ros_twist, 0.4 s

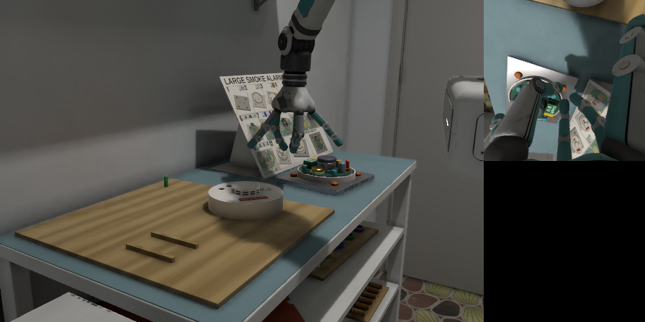R 497 -398 102, 3 0 -100, 61 -79 1, 19, tips 0 -18 146, 113 -37 129, 10 14 147, -10 14 146, -112 -36 130. Base. Camera 187 655 326, 38 -90 -23, -92 -39 0

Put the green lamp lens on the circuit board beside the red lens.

twist: {linear: {x: 0.200, y: 0.125, z: 0.000}, angular: {x: 0.00, y: -0.02, z: 0.21}}
gripper: {position: 0.020}
thumb: {thumb_x: 0.000, thumb_y: 0.000, thumb_z: 0.000}
index: {index_x: 0.000, index_y: 0.000, index_z: 0.000}
middle: {middle_x: 0.000, middle_y: 0.000, middle_z: 0.000}
ring: {ring_x: 0.000, ring_y: 0.000, ring_z: 0.000}
little: {little_x: 0.000, little_y: 0.000, little_z: 0.000}
cmd_vel: {linear: {x: 0.000, y: 0.000}, angular: {z: 0.000}}
